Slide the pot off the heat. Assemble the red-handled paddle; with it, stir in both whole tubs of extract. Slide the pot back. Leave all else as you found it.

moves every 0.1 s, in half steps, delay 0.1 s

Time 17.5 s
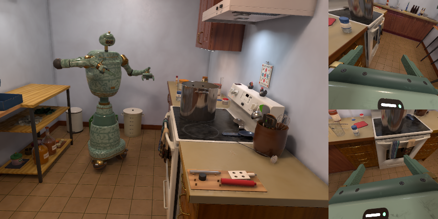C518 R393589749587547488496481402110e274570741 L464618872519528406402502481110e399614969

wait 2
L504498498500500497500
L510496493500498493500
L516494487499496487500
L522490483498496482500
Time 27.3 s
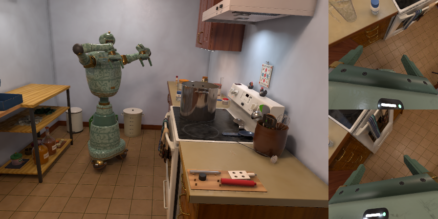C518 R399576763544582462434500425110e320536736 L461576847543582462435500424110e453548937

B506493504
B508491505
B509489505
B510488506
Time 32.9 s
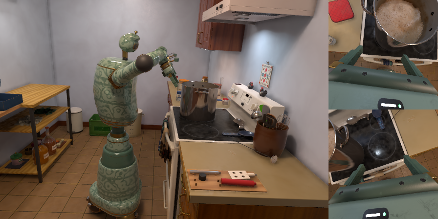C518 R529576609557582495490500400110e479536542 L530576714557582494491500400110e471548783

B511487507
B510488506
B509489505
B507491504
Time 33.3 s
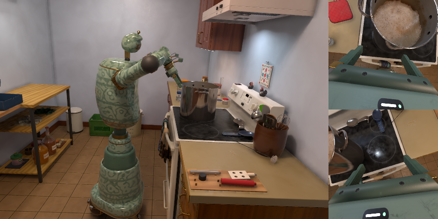C518 R534576606557582495492500400110e486536538 L533576711557582495492500400110e473548778

B506493503
B504495503
B503497502
B502498501
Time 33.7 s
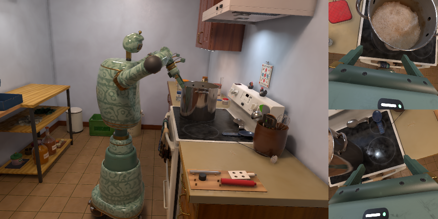C518 R536576605558582496493500400110e489537536 L535576710557582496493500400110e474548776

hold
hold
hold
hold
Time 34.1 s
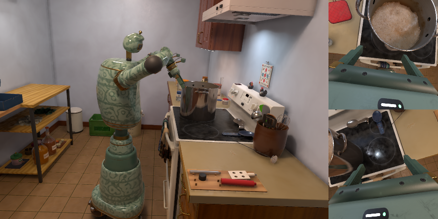C518 R536576604558582496493500400110e489536536 L535576709557582496493500400110e474548776

hold
hold
R509500509500500500490 L511500505500500500489
R522502521500500500460 L527502514500500500460
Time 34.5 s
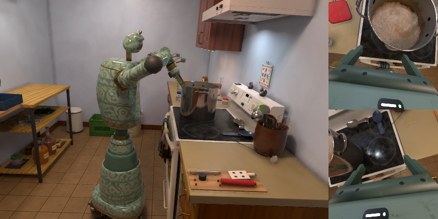C518 R537576605558582496493500400100e490536537 L536576710557582496493500400106e475548776

R541506539 L551506529
R559508554500500500465 L573508539500500500461
R570510564 L585512546
R571510565 L588510545
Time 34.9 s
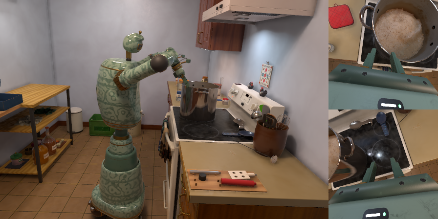C518 R549578616557582496493500400036e499536548 L551578718556583496493500400035e477551776

R571510565 L588508545
R571510565 L588510545
R570508564 L588510545500502497500
R563508560 L580508542
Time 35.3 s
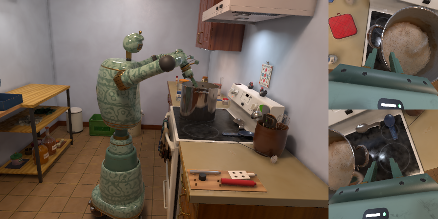C518 R565580631557582496493500400036e509537565 L570581728556583495492499400035e483553773

R546506542 L557504530
R528502527501500498500 L534502517
R512498511 L514498505
hold
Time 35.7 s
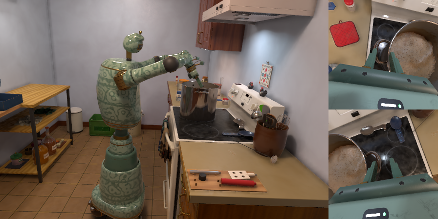C518 R572581638557582496493500400036e512539573 L579582733557582495492499400035e486554770

hold
L500498500501500498500
hold
hold
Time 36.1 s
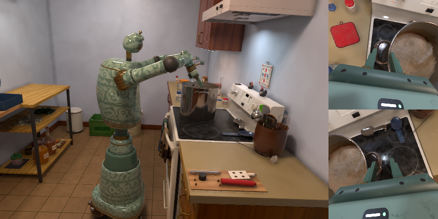C518 R572581638557582496493500400036e512539573 L580581733557582495492500400035e486554770

hold
hold
hold
R497498500 L497498500
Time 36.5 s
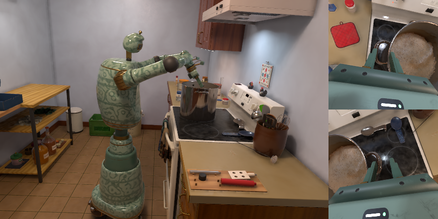C518 R572581638557582496493500400036e512539573 L580581733557582495492500400035e486554770

hold
L498498499
hold
hold
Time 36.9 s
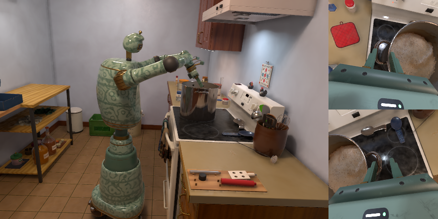C518 R572581638557582496493500400036e512539573 L579581733557582495492500400035e486554770

R502504501 L500504500
R503512502 L502512504
R508524506 L507524507
R513532509 L511532508
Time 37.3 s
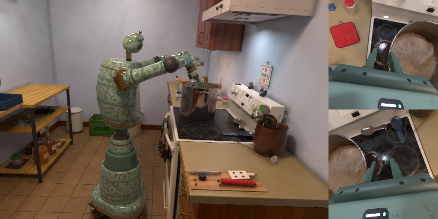C518 R574585639557582496493500400036e513541574 L581585734557582495492500400035e487556770

R516538509 L515538510e503510500
R516540509 L515540510
R515538510 L513538509
R513534509 L511534508
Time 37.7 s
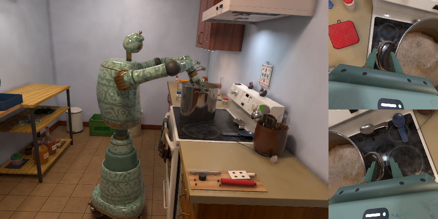C518 R577593641557582496493500400036e515546577 L584593736557582495492500400035e488559770

R508524506 L509524509
R503516502 L505514503
R502506501 L500506500
hold
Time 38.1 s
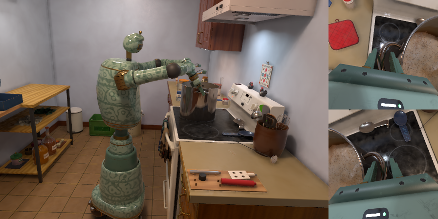C518 R578597642557582496493500400036e516549578 L585597737557582495492500400035e488560770

hold
R497500500500500500464 L499498502500498500465
hold
L498498499500500500500
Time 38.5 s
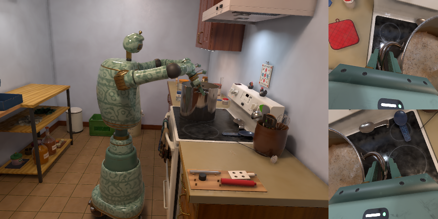C518 R578597642557582496493500400011e516549578 L585597737557582496493500400011e488560770

hold
hold
hold
R496498488 L496498488
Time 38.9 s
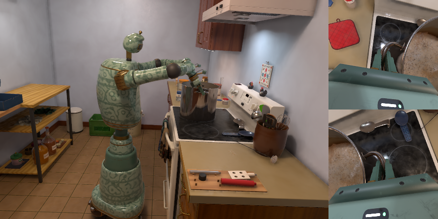C518 R578597642557582497494500400012e516549578 L585597737557582496493500400011e488560770

R494498481 L494498481
R494498474 L493498475
R492498467 L490498469
R490498459 L489498460
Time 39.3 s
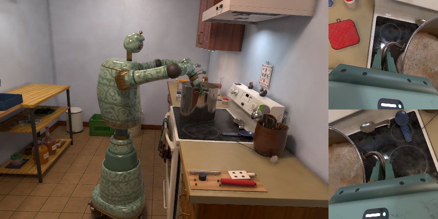C518 R578597642558582497494500400012e516549576 L585597737557582496493500400011e488560770

R489498453 L486498454
R488498447 L485498448
R488498440 L484498442
R487498435 L483498437
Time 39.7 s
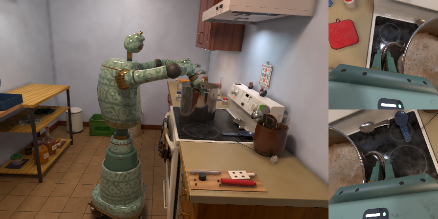C518 R578598640558582497495501400012e516549572 L585597735558581496494500400011e489560770

R488496428 L482498428
R487494422 L481498423
R486492419 L482496421
R488490420 L484496422
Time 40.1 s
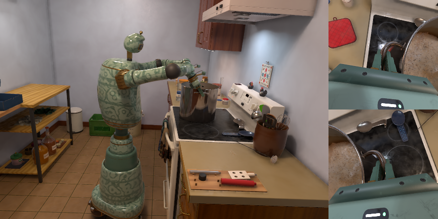C518 R576599634557582497495500400012e514549567 L583598729558582497494500400012e490559768

R488486423 L484494425
R488486428 L485494428
R486484426 L483492427
R488484428 L482492428
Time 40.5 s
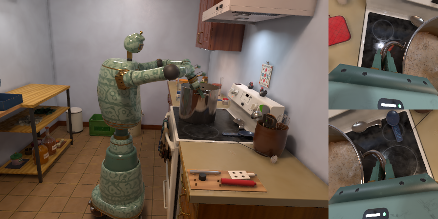C518 R575599626557582497494500400012e512550560 L582598721557582496493500400012e493559766

R486484426 L482490428
R485484428 L481490430
R485484428 L481490430
R485482428 L481490430
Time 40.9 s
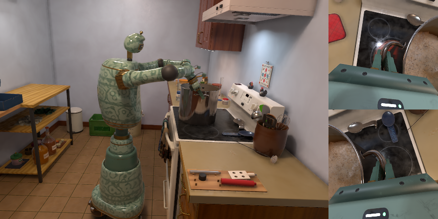C518 R574599618557582496494499400012e509550554 L581599713557582496493500400011e495558763

R486482429 L483488431
R486484429 L483488431
R485484431 L483488431
R484482430 L483486431
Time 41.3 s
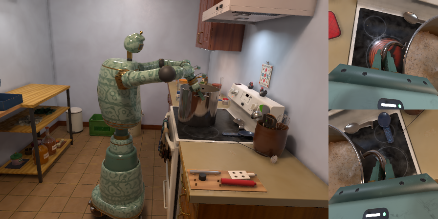C518 R573599612557582496494499400012e506551548 L580599707557582496493500400012e498558760

R484482430 L483486431
R485484428 L483486431
R485484431 L483486431
R485482431 L483486434
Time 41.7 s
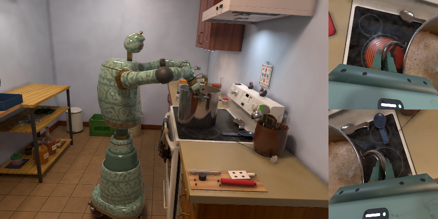C518 R571599604557582496494500400012e502552542 L578599699557582495493499400012e501557756

R484482432 L482486436
R484484432 L482486436
R484484430 L481486433
R484484430e465496466 L480486432e518484471
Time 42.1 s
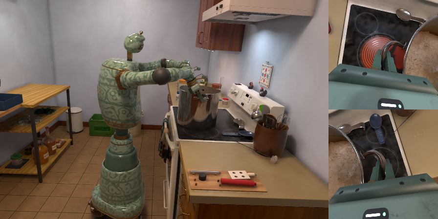C518 R570599597556582496494499400012e498553537 L577599692557582496493500400012e503556752

R485482428 L480486432
R484482430 L481486433
R484482432 L482486436
R484482432 L482484436
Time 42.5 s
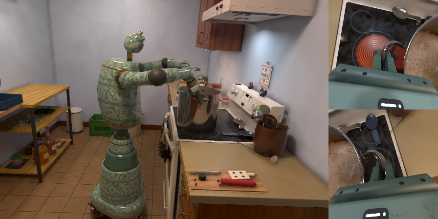C518 R569599590556582496494499400012e493553532 L576599685557582495493499400012e506555747

R484482432 L482484436
R484482432 L482484436
R485484431 L483484434
R485484431 L480484435
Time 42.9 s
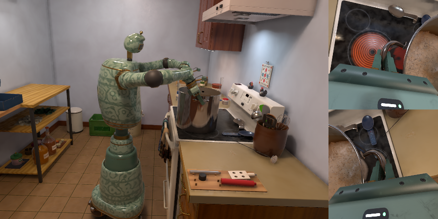C518 R567599583556582496494500400012e488555527 L574599678557582496493500400012e508554742

R485484431 L480484435
R484484430 L483486434
R484484432 L483486434
R484484432 L482484436
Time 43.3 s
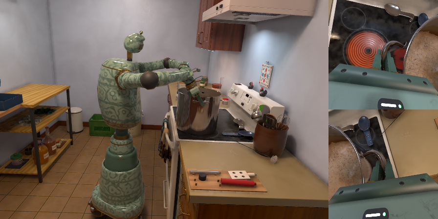C518 R566599576556582497494500400012e483557524 L573599670557582496493500400012e511553737

R485484435 L481486437
R485484438 L482484443
R486484444 L484484447
R487484449 L484484454
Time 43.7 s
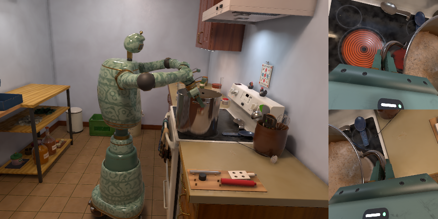C518 R565599569556583497494500400012e479558521 L572599664557582496493499400012e512553732

R488486455500502497524 L485484460501502498524
hold
L491490481
hold
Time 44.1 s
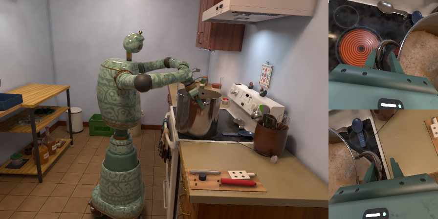C518 R564598565557582496493500400038e477558520 L571598660557582496492500400036e513552730

hold
R495494487501502498500
hold
L494496491
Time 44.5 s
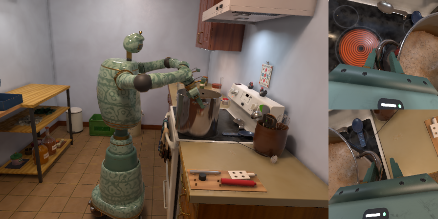C518 R564598565557582496493500400037e477558520 L571598660557582496492500400036e513552730

hold
R495492489
R490486490 L493492493
R484476491 L490488493
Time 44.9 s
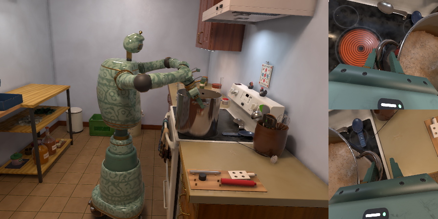C518 R563597565557582496493500400037e477558520 L571598660557582496492500400036e513552730

R470458494 L485480494
R457440494 L477472494
R451434500501500496500 L471464496
R454438506501494491512 L466458496
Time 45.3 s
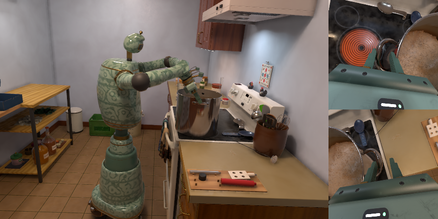C518 R556587565558581496493500400036e472556518 L568593660557582496492500400037e512549731

R464456519500484486500 L466456496
R473472528502474480525 L467458498
R479480537502466472500 L468464507
R482486546503462468514 L468470514500500500508
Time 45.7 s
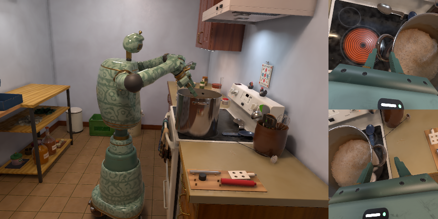C518 R550580570569571509512501401061e464559514 L561585660557582495492500400036e509544733

R481488551505460465500 L462476522
R481488551504458463513 L459482527500502503508
R478488548504458463500 L454490534
R477488550504458463500 L452494540500504503508
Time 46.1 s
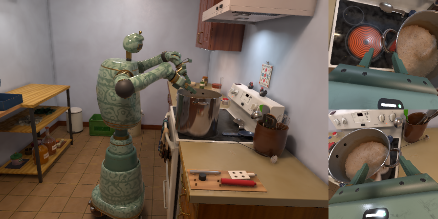C518 R546577581579550534542497409088e454566511 L552581666557582495491500400052e505541740

R477488550505458465500 L452498544500504503500
R477490550504458466500 L450500546500504503500
R475490549503458465500 L449500545500504503500
R474490548504460466503 L452498544500504503500
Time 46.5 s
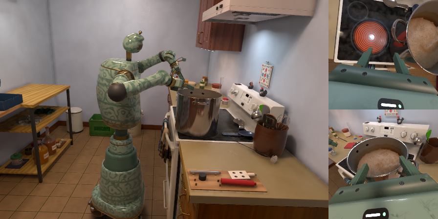C518 R540575594573526564568482429088e447570511 L540581677555583493487500401060e499541751

R478492538504468471500 L460498535502502504500
R484494530503476478500 L471500526
R487494525503478482500 L475500521500502503500
R487496525503478482500 L476500520
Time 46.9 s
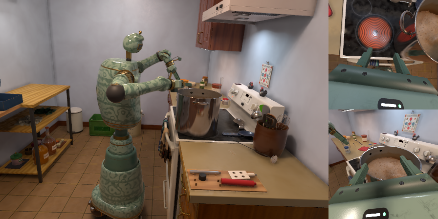C518 R536574600564514576576473441091e446571511 L534581682554584493486500401060e494542758

R484494526501478481500 L479500519
R484494523501480481500 L481500516
R484494523503480482500 L485498514500502503500
R485494521502482484500 L486498512
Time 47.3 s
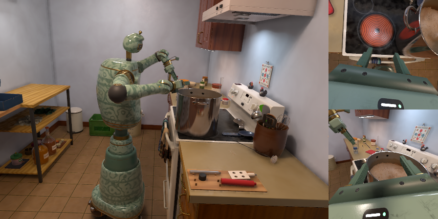C518 R533573605552504585580463453091e449571511 L529581686553585492485500401060e491543762

R488494516500484486500 L487500511
R492494511500488490500 L491500506
L496500502
R499498502501500498500
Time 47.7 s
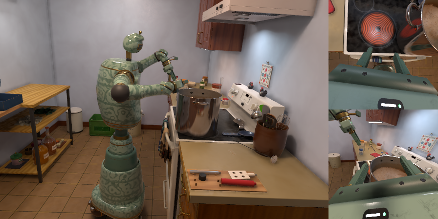C518 R531572607545501589581458459091e452570511 L528581687552585492485500401060e489543763

hold
hold
hold
B500499500
B500495500
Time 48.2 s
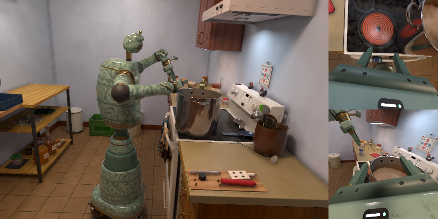C518 R531572607545500589581458459091e452570511 L528581687552585492485500401060e489543763

B500489500
L500498497 B501484500
R499500494 B501479499
B501474499
